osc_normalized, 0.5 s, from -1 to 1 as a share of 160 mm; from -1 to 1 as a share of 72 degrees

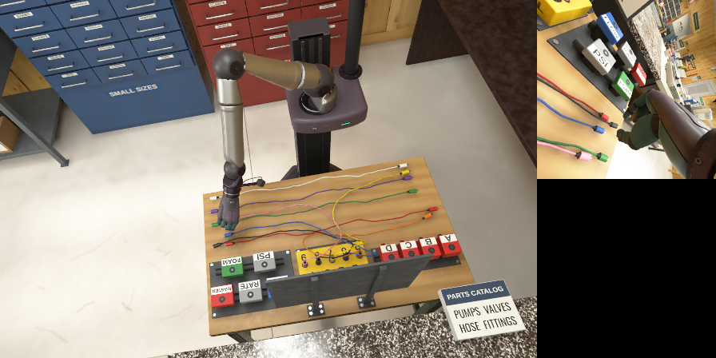R 411 -400 122, -2 -36 -93, 100 -5 0, 12, tips 15 27 124, 15 65 125, 6 44 74, -10 40 66, -21 39 60. Base. Camera 1012 -174 1408, -51 -4 -86, 12 99 -12

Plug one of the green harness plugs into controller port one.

[-0.245, -0.255, -0.329, -0.122, 0.002, 0.021, 0.76, 0.000, 0.000, 0.000, 0.000, 0.000, 0.000, 0.000, 0.000, 0.000, 0.000, 0.000, 0.000, 0.000, 0.000, 0.000, 0.000, 0.000, 0.000]
